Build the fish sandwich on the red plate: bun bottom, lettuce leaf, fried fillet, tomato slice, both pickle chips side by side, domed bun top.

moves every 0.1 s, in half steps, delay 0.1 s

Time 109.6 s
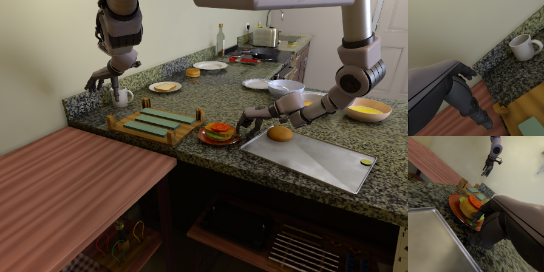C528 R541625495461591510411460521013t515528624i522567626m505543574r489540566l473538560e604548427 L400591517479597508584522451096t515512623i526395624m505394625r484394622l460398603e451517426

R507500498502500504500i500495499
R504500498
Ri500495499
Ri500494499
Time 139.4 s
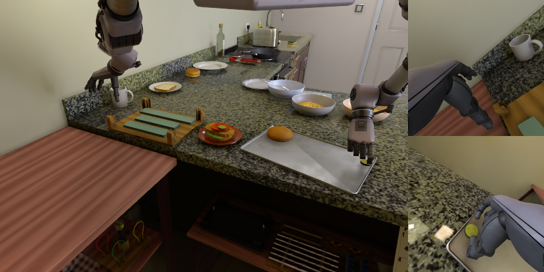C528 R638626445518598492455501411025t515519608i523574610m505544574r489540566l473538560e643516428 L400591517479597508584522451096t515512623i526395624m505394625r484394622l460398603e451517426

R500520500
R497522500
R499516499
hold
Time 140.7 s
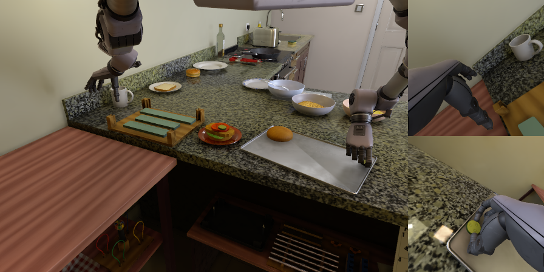C528 R638631445517598492454500411015t515525608i523566610m505544574r489540566l473538560e640521428 L400591517479597508584522451096t515512623i526395624m505394625r484394622l460398603e451517426

Rt500499500
Rt500501500i500497499m500500498r500500499l500500498
Rm500500497r500500498
Ri500497499m500500497r500500497l500500497
Rt500502499m500500497
R501500501i500497499r500501498l500500498
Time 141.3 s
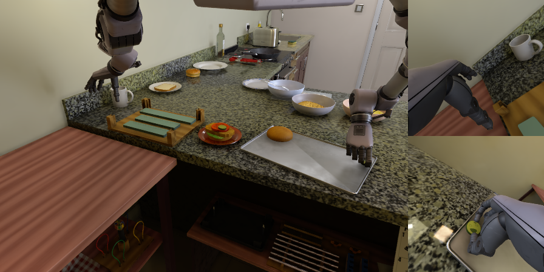C528 R638630445517598492454500411014t515525608i522564609m505544571r489540563l473538557e640521428 L400591517479597508584522451096t515512623i526395624m505394625r484394622l460398603e451517426

R501498501
R500494500
R500490500
R500488500t501502500
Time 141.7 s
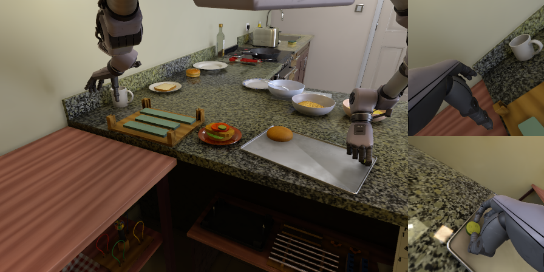C528 R638629445517598492455500411012t515526608i522563609m505544570r489541562l473538556e641519428 L400591517479597508584522451096t515512623i526395624m505394625r484394622l460398603e451517426

R500488500i500498500
R500490497t500501501i500503501m500500505r500499504l500500504
hold
hold
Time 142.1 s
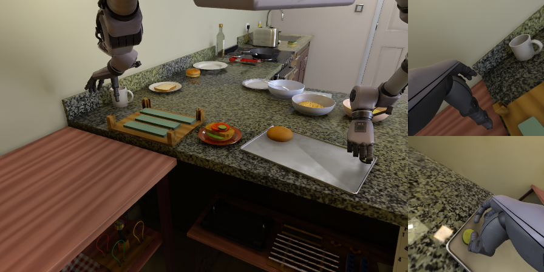C528 R638627445517598492455500411011t516528609i522564610m505543573r489540565l473538559e643517428 L400591517479597508584522451096t515512623i526395624m505394625r484394622l460398603e451517426

hold
R506500508503512503500t500499500i500502500
R512500514507524504500t500495500i501505500
R516500515507530504500t500492500i501508500
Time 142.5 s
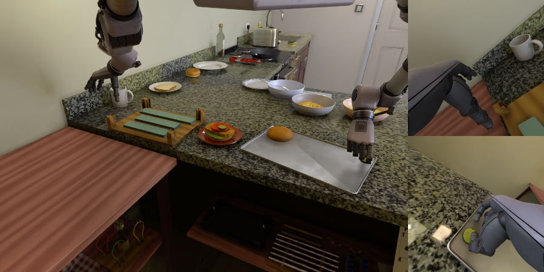C528 R639627447515599493447502415014t516526609i523567610m505544574r489540566l473538560e643517429 L400591517479597508584522451096t515512623i526395624m505394625r484394622l460398603e451517426

R515502513509530505500t500493500
R512502514509530505500
R515500513509530505500
R515500513509530505500
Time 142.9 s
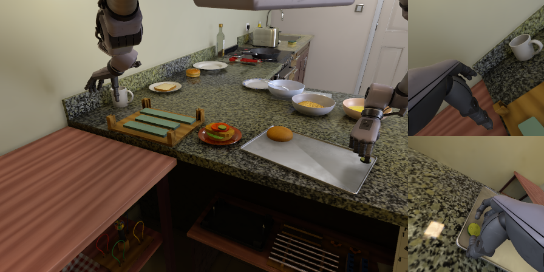C528 R642627450510599495430504429024t515519609i523573610m505544574r489540566l473538560e644516428 L400591517479597508584522451096t515512623i526395624m505394625r484394622l460398603e451517426

R515500513510530504500
R513502512510530504500
R512502514510528504500
R509506511509522502500
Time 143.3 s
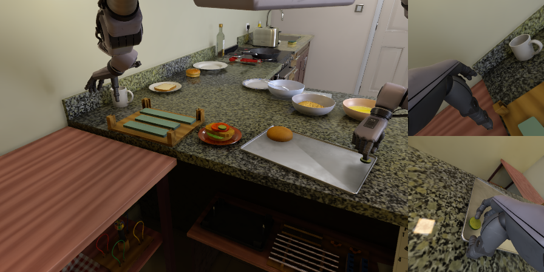C528 R645628453506600500416505446024t515519609i523573610m505544574r489540566l473538560e644516426 L400591517479597508584522451096t515512623i526395624m505394625r484394622l460398603e451517426

R506510508507516501500
R492508503
R479504502501504499500
R470500500
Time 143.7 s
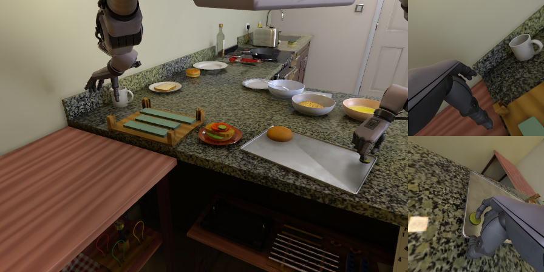C528 R644629454506600503412507453024t515519609i523573610m505544574r489540566l473538560e643517425 L400591517479597508584522451096t515512623i526395624m505394625r484394622l460398603e451517426

R467500500500500500500
R466500499i500501500
R465500500
R467500500
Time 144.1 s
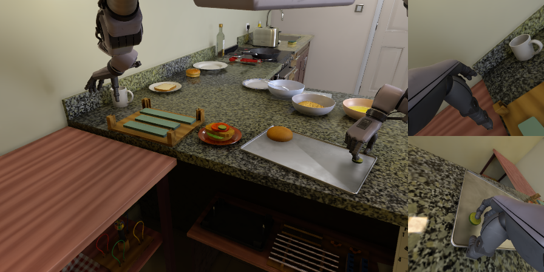C528 R636629454506600503412507453025t515519609i523574609m505544574r489540566l473538560e644516423 L400591517479597508584522451096t515512623i526395624m505394625r484394622l460398603e451517426

R472498501
R480492498497500500500
R486488495493500499500
R485488489484500496500
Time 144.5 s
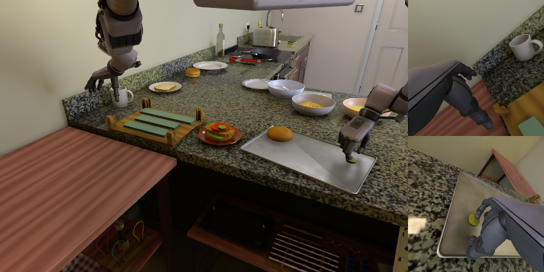C528 R632628453507600501412506453025t515519609i523574609m505544574r489540566l473538560e645515423 L400591517479597508584522451096t515512623i526395624m505394625r484394622l460398603e451517426

R478492485477502495500
R475496486476502497500
R480498487480500498500
R491500492489500498500
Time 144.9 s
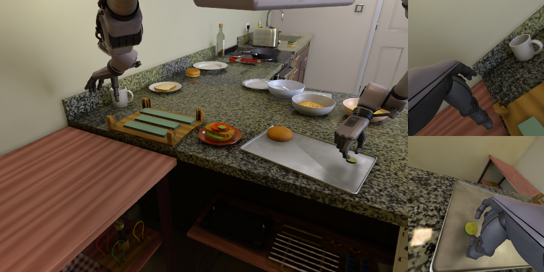C528 R628626450509598486412501453025t515519609i523574609m505544574r489540566l473538560e643517425 L400591517479597508584522451096t515512623i526395624m505394625r484394622l460398603e451517426

R497500497
hold
hold
R503512500499500501500
R506524500497500503500
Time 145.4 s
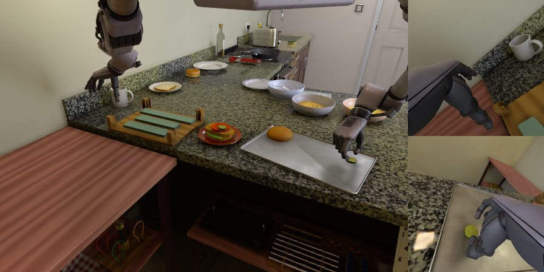C528 R627627449510598484412501453025t515519609i523574609m505544574r489540566l473538560e642519426 L400591517479597508584522451096t515512623i526395624m505394625r484394622l460398603e451517426

R503526500
R500520500499500501500
hold
hold
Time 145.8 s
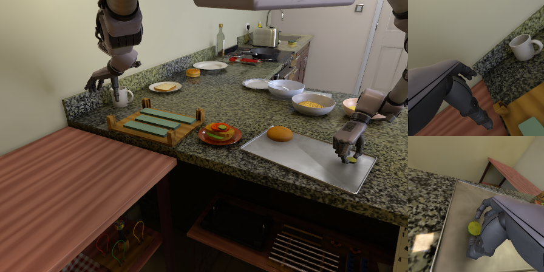C528 R628631449508598482412499453025t516519608i523574609m505544574r489540566l473538560e638523426 L400591517479597508584522451096t515512623i526395624m505394625r484394622l460398603e451517426

hold
R500502500503500497500
R500502500504500496500t499502500i500498500
Rt499505500i499495500
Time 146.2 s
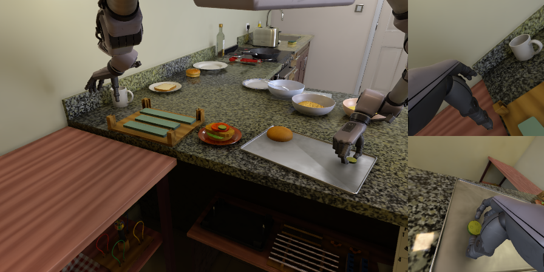C528 R628631449510598484412501453024t516520608i523574609m505544574r489540566l473538560e639522426 L400591517479597508584522451096t515512623i526395624m505394625r484394622l460398603e451517426

hold
R500500500i500495500
Ri499495500
Rt500501500
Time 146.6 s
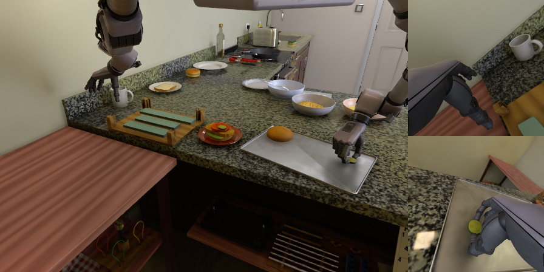C528 R628631450510598484412502453017t515524608i523568609m505544574r489540566l473538560e639522426 L400591517479597508584522451096t515512623i526395624m505394625r484394622l460398603e451517426

Rt500502500
Rt500504500
Rt500501500
Rt501502499i500497499m500500498r500500498l500500498
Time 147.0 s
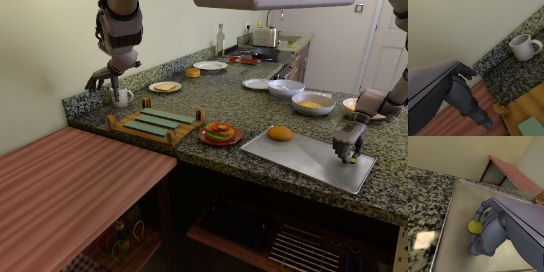C528 R628631450510598484412502453016t515525608i523567610m505544574r489540566l473538560e639522426 L400591517479597508584522451096t515512623i526395624m505394625r484394622l460398603e451517426

Rm500500497r500500497
Ri500497499m500500497r500500497l500500497
Rt500502500i500497499m500500497r500501498
Rm500500497r500501498l500500498
Ri500497499
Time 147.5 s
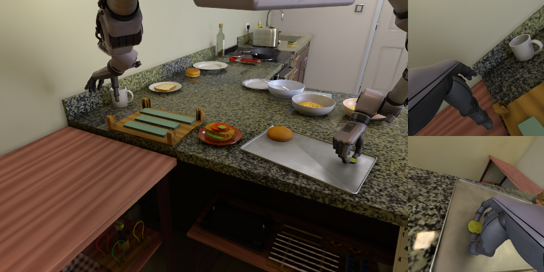C528 R628631450510598484412502453015t516525608i523566609m505544570r489541562l473538556e639522426 L400591517479597508584522451096t515512623i526395624m505394625r484394622l460398603e451517426

hold
Ri500497499m500500499l500501499
R500500500
R500498500
R500494500
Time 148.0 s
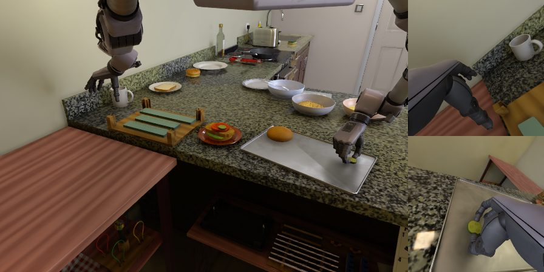C528 R628631450510598484412502453015t515525608i523565609m505544568r488541561l473539555e639522426 L400591517479597508584522451096t515512623i526395624m505394625r484394622l460398603e451517426

R500492500
R500490500
R500490500t501503499
R500490500
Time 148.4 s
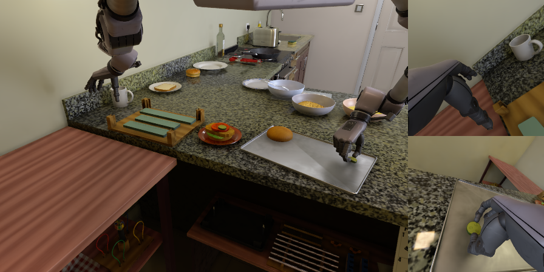C528 R628629450510598484412502453014t515525608i522564609m505544568r488541561l473539555e641520426 L400591517479597508584522451096t515512623i526395624m505394625r484394622l460398603e451517426

Rt500503499i500498499
Ri500497500
hold
hold
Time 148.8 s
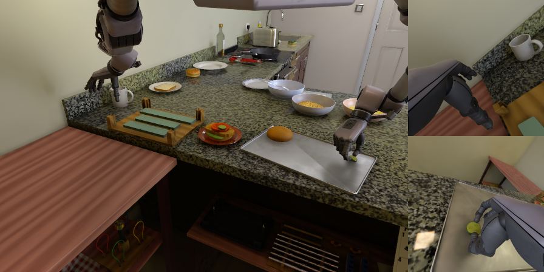C528 R628628449510598484412502453012t515526608i522563610m505544568r488541561l473539555e641519425 L400591517479597508584522451096t515512623i526395624m505394625r484394622l460398603e451517426

Rt501503500i500497499
Rt501502500i500498499
Rm500500501r500500501l500499501
R499488501m500500502
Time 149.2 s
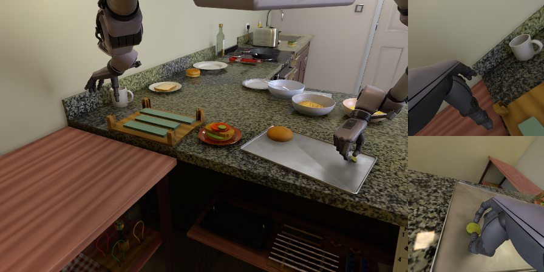C528 R628628449510598484412502453012t516527609i522563609m505544568r489541561l473539555e641519425 L400591517479597508584522451096t515512623i526395624m505394625r484394622l460398603e451517426

R494470503i500499500r500499502l500499502
R474460514m500500502
R446460524m500500502
R420468535r500500501l500500501
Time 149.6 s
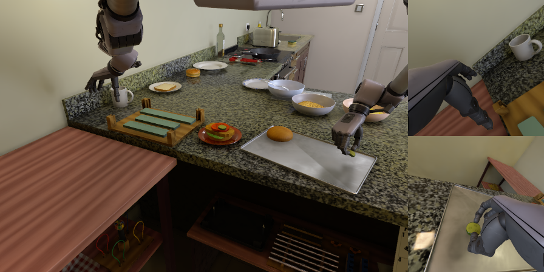C528 R622621452511598484412502453012t516527609i522563610m505544571r489540563l473538557e645513427 L400591517479597508584522451096t515512623i526395624m505394625r484394622l460398603e451517426

R406474541500498500500m500500501
R399482546t500501500m500500501r500500501l500500501
R396486546
R396490546499500501500r500500501
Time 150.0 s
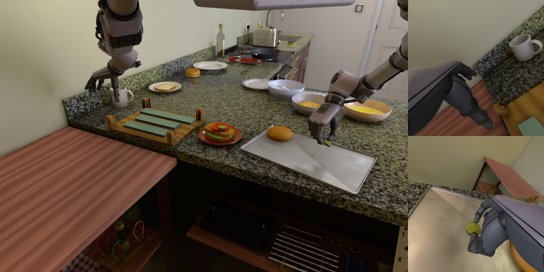C528 R601617461511598484412502452012t516526609i522563610m505544572r489540564l473538558e641519431 L400591517479597508584522451096t515512623i526395624m505394625r484394622l460398603e451517426

R399492546
R396492546
R396490546
R395492547500498500500
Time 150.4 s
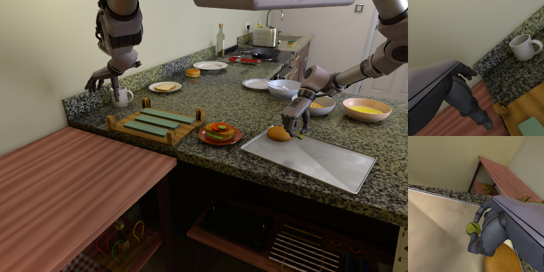C528 R580615471511598484412502452012t516526609i522563610m505544572r489540565l473538558e630531435 L400591517479597508584522451096t515512623i526395624m505394625r484394622l460398603e451517426

R396492546
R400492544
R400492544
R396492546
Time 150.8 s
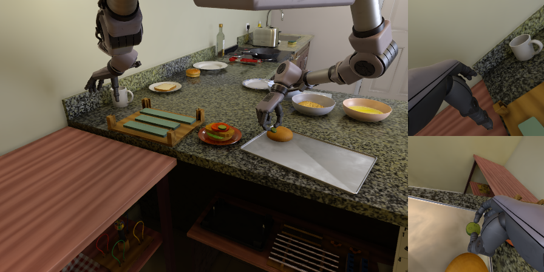C528 R559614481511598484413502452012t516526609i522563610m505544572r489540565l473538558e612541441 L400591517479597508584522451096t515512623i526395624m505394625r484394622l460398603e451517426

R395492547500498500500
R399492546
R399494546
R396498546
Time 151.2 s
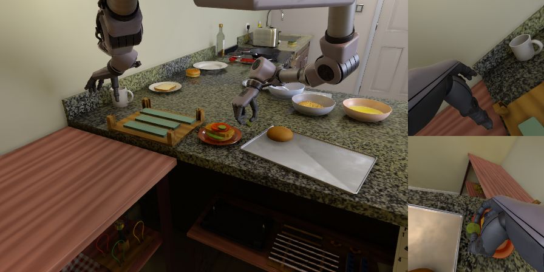C528 R537612491511598483413502451012t516526609i522563610m505544572r489540565l473538558e592547450 L400591517479597508584522451096t515512623i526395624m505394625r484394622l460398603e451517426

R397500544
R410508540501498501500
R424516533t500502500i500501500m500500502r500500501l500500502
R450522522t500501500i500503500
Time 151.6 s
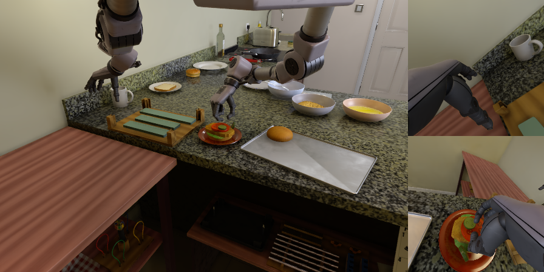C528 R517614499511598483413501450010t516528609i522562610m505544573r489540565l473538558e572545460 L400591517479597508584522451096t515512623i526395624m505394625r484394622l460398603e451517426

R476524511r500500501l500500501
R494520503
R497512500
R500506500t500496500i501504500
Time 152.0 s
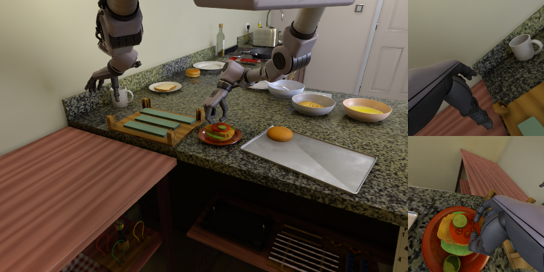C528 R514618501511598484413501450011t516528609i523565610m505544574r489540566l473538560e567543463 L400591517479597508584522451096t515512623i526395624m505394625r484394622l460398603e451517426

Rt500492500i501507500
Rt500491500i501508500
hold
hold
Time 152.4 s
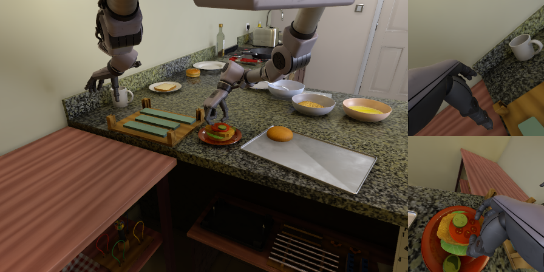C528 R514618501511598484413501450024t516519609i523573610m505544574r489540566l473538560e568543463 L400591517479597508584522451096t515512623i526395624m505394625r484394622l460398603e451517426

hold
hold
R507482501500500503500
R519466506500502506500
R543466515501504514500
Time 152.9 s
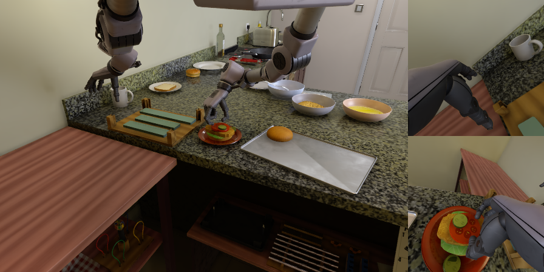C528 R515616501509598484413500450025t516518609i523574610m505544574r489540566l473538560e571544462 L400591517479597508584522451096t515512623i526395624m505394625r484394622l460398603e451517426

R563476522500504524500
R569486522501504525500
R556494519500506521500
R530498511499504513500
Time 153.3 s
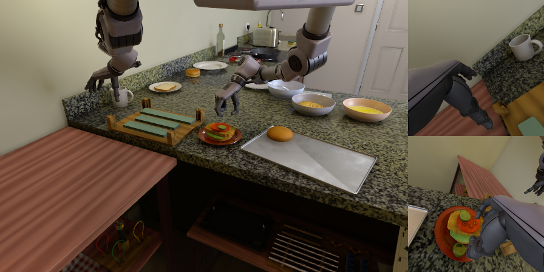C528 R526611505494599485413488453025t516518609i523574610m505544574r489540566l473538560e583543461 L400591517479597508584522451096t515512623i526395624m505394625r484394622l460398603e451517426

hold
R500500500
hold
hold
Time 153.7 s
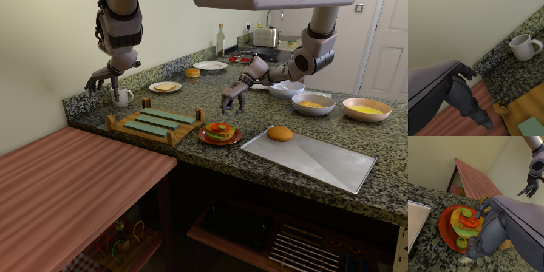C528 R529611506490598485413484454025t516518609i523574610m505544574r489540566l473538560e584543461 L400591517479597508584522451096t515512623i526395624m505394625r484394622l460398603e451517426

hold
Rt500500501i500501502
Rt500496507i501507509
Rt499485514i501519515
Rt500475513i502524512
Rt500477506i502518505
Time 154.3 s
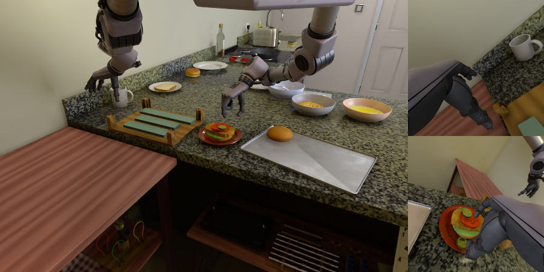C528 R529611506490598485413484454051t515503623i525594625m505544574r489540566l473538560e584543461 L400591517479597508584522451096t515512623i526395624m505394625r484394622l460398603e451517426

Ri501510500
Rt500494499
Rt500496499i500502499
Rt500498500
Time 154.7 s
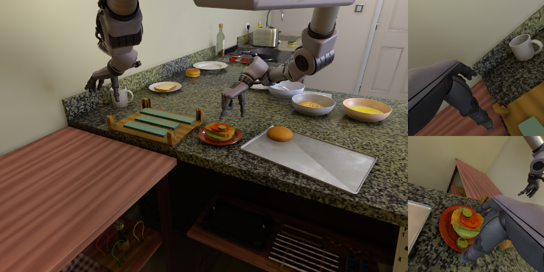C528 R529611506490598485413484454069t515489623i526603625m505544574r489540566l473538560e584543461 L400591517479597508584522451096t515512623i526395624m505394625r484394622l460398603e451517426

Rt500499500
R504502504502502504500t500509502i500499500
R512508511503506511500t500513502i500496500
R521512516502510515500t500511501i499493500
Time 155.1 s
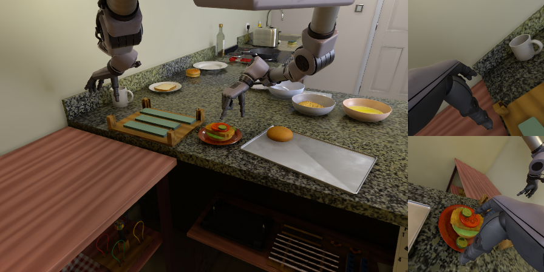C528 R529612507486598486413481455059t515496625i525596627m505544574r489540566l473538560e585543461 L400591517479597508584522451096t515512623i526395624m505394625r484394622l460398603e451517426

R523512516504510517500t500509500i500495499
R518510513503508514500t500508499
R510506507t500510500i500496499
R502502504501502501500t500510500i499493500
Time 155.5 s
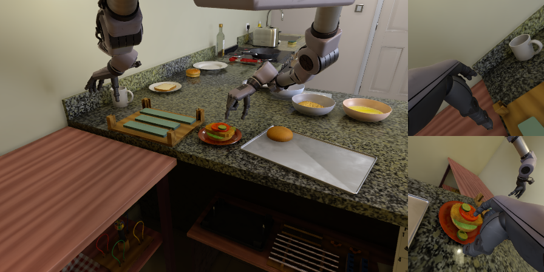C528 R533614510476596488412474460045t515508624i524590626m505544574r489540566l473538560e588542462 L400591517479597508584522451096t515512623i526395624m505394625r484394622l460398603e451517426

Rt500511500i499490500
Rt500509500i499490500
Rt500508500i499491500
R500498500t500507500i499491500
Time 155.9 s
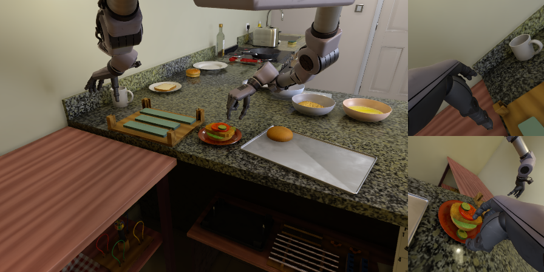C528 R533614510477597489412474460027t515519625i523578626m505544574r489540566l473538560e588542461 L400591517479597508584522451096t515512623i526395624m505394625r484394622l460398603e451517426

Rt500507500i499490500e506508497 L500498500e504518493
Rt500502500e510516495 Le508534488
Rt500504500i500493500e511522494 Le509544487
Rt500503499i500495499e514526494 Le509546487
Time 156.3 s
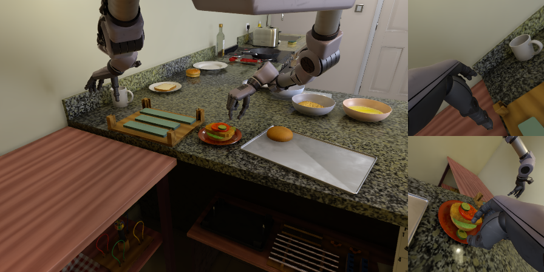C528 R533614510477597489412474460016t515525625i522568626m505544574r489540566l473538560e589545461 L400591517479597508584522451096t515512623i526395624m505394625r484394622l460398603e452523424

Rt500501500i500498500e515530495 Le508548488
Rt500501500e517534494 Le508552488
R499498499e518536495 Le508554491
R500498500e520538496 Le507554493
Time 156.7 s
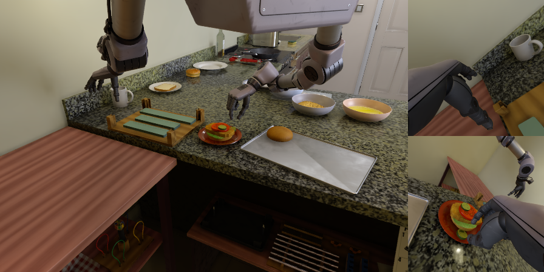C528 R533613510477597489412474460013t515527624i522566626m505544574r489540566l473538560e593552459 L400591517479597508584522451096t515512623i526395624m505394625r484394622l460398603e454534422

Ri500499499e518538498 Le505552494
Re517538499 Le506550497
Re517538499 Le504546498
Re516536501 Le503544500
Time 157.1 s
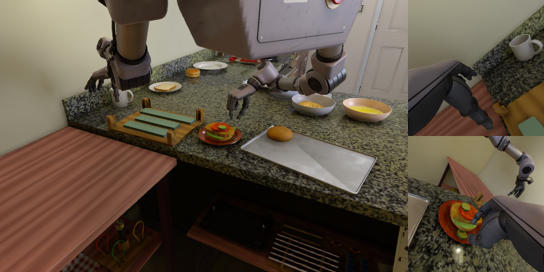C528 R533613510477597489412474460012t515527625i522565625m505544574r489540566l473538560e597560459 L400591517479597508584522451096t515512623i526395624m505394625r484394622l460398603e455544421

Re514536502 Le503542500
Re514534502 Le501540501
Re513532504 Le501538501
R500500500e510526504 Le500530503
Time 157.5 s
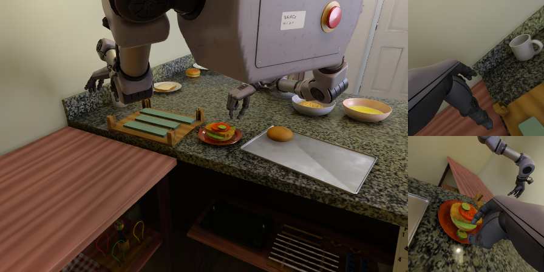C528 R533613510477597489412474460012t515527625i522565625m505544574r489540566l473538560e600567460 L400591517479597508584522451096t515512623i526395624m505394625r484394622l460398603e455553421

Re507522504 Le500524503
R500502500e506518503 L500500500e500518503
Re504514501 L500502500e500514503
L500502500e499508501
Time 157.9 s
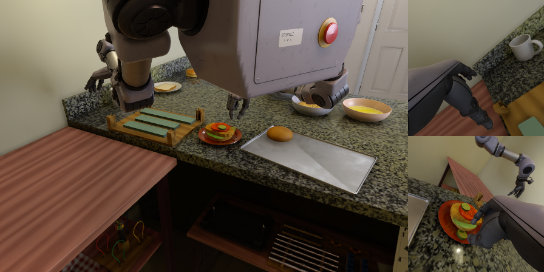C528 R533613510477597489412474460012t515527625i522565625m505544574r489540566l473538560e601571460 L400591517479597508584522451096t515512623i526395624m505394625r484394622l460398603e455557421

hold
hold
R500516500499498504500t500499500i500502500
R500534500497498506500i500503500
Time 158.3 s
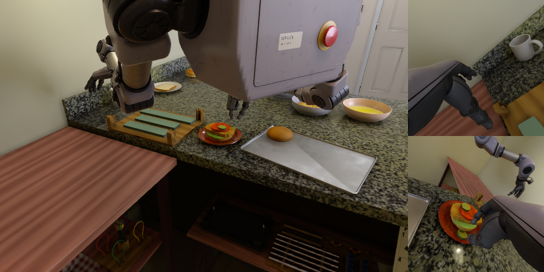C528 R533614510476596489413473460012t515527624i522565625m505544574r489540566l473538560e601572460 L400591517479597508584522451096t515512623i526395624m505394625r484394622l460398603e455558421

R500546500497498506500t500498500
R501548501497498506500t500499500
R501542501499498504500
R500530500
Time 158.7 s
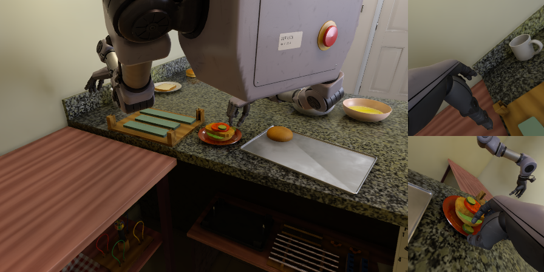C528 R533624510472595486414469459015t515526624i522567625m505544574r489540566l473538560e597573460 L400591517479597508584522451096t515512623i526395624m505394625r484394622l460398603e455558421

R500520500
R500510500
R501504501
R501504501t500501500 L500500500
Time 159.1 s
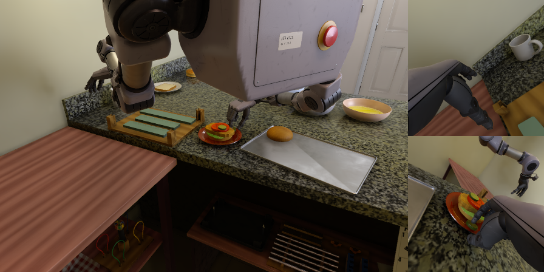C528 R533626510472595487414469459014t516527624i522568625m505544574r489540566l473538560e596573460 L400591517479597508584522451096t515512623i526395624m505394625r484394622l460398603e455558421

R503504503499502504500t500501500
R504502501496504507500t500505499i500495499m500500498r500500499l500500499
R504502501495506512500t500509498i499491498m500500497r500500497l500500497
R504502501494508513500t500506499i500494499m500500497
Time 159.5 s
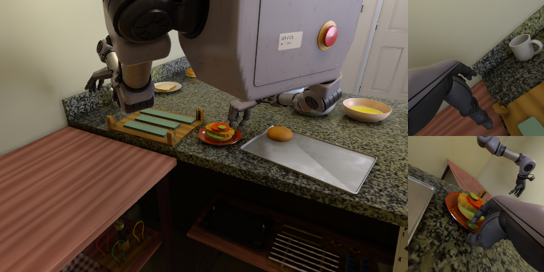C528 R533626510467593485415464462007t516532623i522564625m505544572r489540565l473538558e596573460 L400591517479597508584522451096t515512623i526395624m505394625r484394622l460398603e455558421

R507502501494508513500t500507498i499493498m500500497r500500497l500500498
R507502501494506516500t500503499i500496499m500500497r500500497l500500498
R507502501492508520500t500505499i499493499m500500497r500500497l500500498
R507502504492510520500t500505499i499493498m500500497r500500497l500500498
